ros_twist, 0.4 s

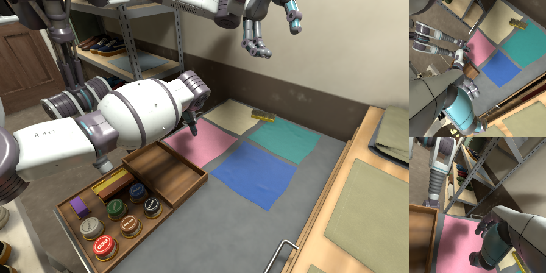R 435 111 128, 9 12 -99, -68 73 3, 48, tips 21 24 153, 30 92 155, 6 93 155. L 701 102 482, 63 -50 -59, 68 -1 73, 59, tips 22 -18 153, 30 -97 154, 5 -98 155. Base. Camera 804 -412 606, -39 66 -64, 87 50 -2

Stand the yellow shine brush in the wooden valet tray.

right_twist: {linear: {x: 0.068, y: 0.200, z: -0.005}, angular: {x: 0.05, y: -0.11, z: -0.40}}
right_gripper: {position: 0.048}
right_thumb: {thumb_x: 0.000, thumb_y: 0.000, thumb_z: 0.000}
right_index: {index_x: 0.000, index_y: 0.000, index_z: 0.000}
right_middle: {middle_x: 0.000, middle_y: 0.000, middle_z: 0.000}
left_twist: {linear: {x: 0.000, y: 0.000, z: 0.000}, angular: {x: 0.00, y: 0.00, z: 0.00}}
left_gripper: {position: 0.059}
left_thumb: {thumb_x: 0.000, thumb_y: 0.000, thumb_z: 0.000}
left_index: {index_x: 0.000, index_y: 0.000, index_z: 0.000}
left_middle: {middle_x: 0.000, middle_y: 0.000, middle_z: 0.000}
cmd_vel: {linear: {x: 0.000, y: 0.000}, angular: {z: 0.000}}
